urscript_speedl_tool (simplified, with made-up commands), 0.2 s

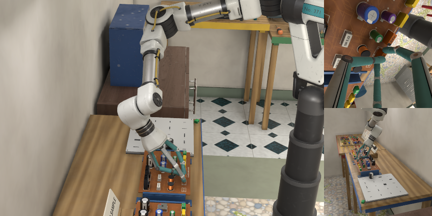R 85 983 1423, 56 83 -4, 83 -56 -5, 23, tips 0 13 191, 18 8 202, -19 8 202. Base. Camera 1033, 1 45 89, 100 -2 0

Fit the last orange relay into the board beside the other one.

speedl(in_tool([0.000, 0.000, 0.000, 0.00, 0.00, 0.00]), a=5)
rq_move(246)
set_thumb([0.000, -0.010, 0.003])
set_index([0.000, 0.000, 0.000])
set_middle([0.000, 0.000, 0.000])
set_base([0.000, 0.000, 0.00])
